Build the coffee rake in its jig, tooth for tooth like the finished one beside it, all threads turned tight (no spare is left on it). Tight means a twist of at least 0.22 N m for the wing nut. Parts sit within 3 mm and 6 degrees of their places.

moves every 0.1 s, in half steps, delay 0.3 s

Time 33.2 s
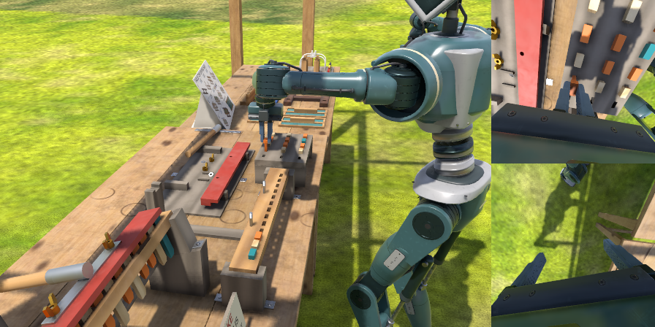C525 R654611666500600500401500487110e726577653 L513638600500600500598500478013e515570526

L495452404
L491478378
L491496367
L492502362
L492502362
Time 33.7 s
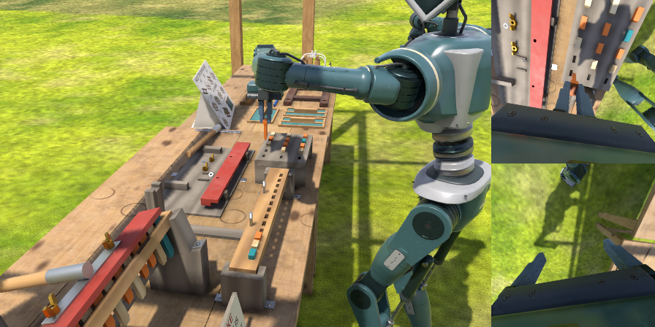C525 R654611665500600500401500487110e726577653 L512623582500600501598500478013e515565507

L491502360
L492502362
L491502360
L491502360498502501500
L492502362
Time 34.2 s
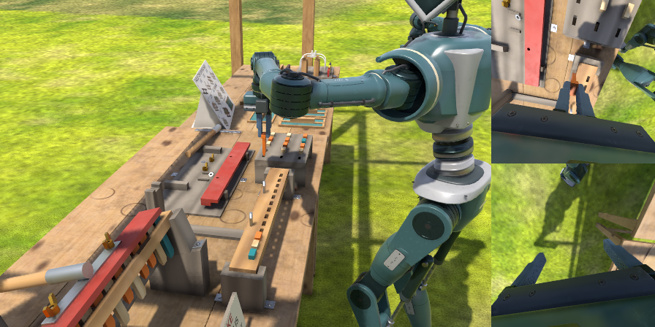C525 R654611666500600500401500487110e726577653 L510623547500600501598500478013e527571473

L492502362e594540425
L492500362e589542442
L493502364
L493502364e587512457
L493510364e582488463
